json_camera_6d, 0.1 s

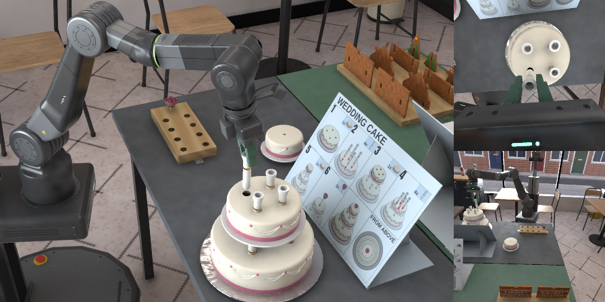R 48 12 1382, 15 75 64, 39 55 -74, 24. Base. Camera 1913, 0 -80 -60
{"arm": {"position": [0.048, 0.012, 1.382], "rotation": [0.910, -0.360, 0.206, 0.386, 0.552, -0.739], "gripper": 0.024}, "base": [0.000, 0.000, 0.000]}

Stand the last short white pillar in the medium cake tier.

{"arm": {"position": [0.047, 0.017, 1.385], "rotation": [0.910, -0.359, 0.206, 0.385, 0.552, -0.740], "gripper": 0.019}, "base": [0.000, 0.000, 0.000]}
